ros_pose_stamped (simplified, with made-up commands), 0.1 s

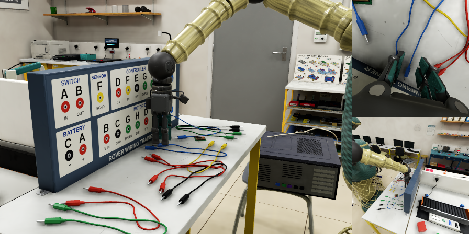R 714 -12 898, -1 0 -100, -28 96 1, 38. Camera 224 888 1233, 42 -87 -25, -90 -44 1
pose: {position: {x: 0.7136, y: -0.0118, z: 0.8979}, orientation: {x: 0.141, y: -0.990, z: -0.002, w: 0.004}}
gripper: {position: 0.0384}

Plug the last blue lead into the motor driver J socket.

pose: {position: {x: 0.7139, y: -0.0118, z: 0.8935}, orientation: {x: 0.140, y: -0.990, z: -0.002, w: 0.002}}
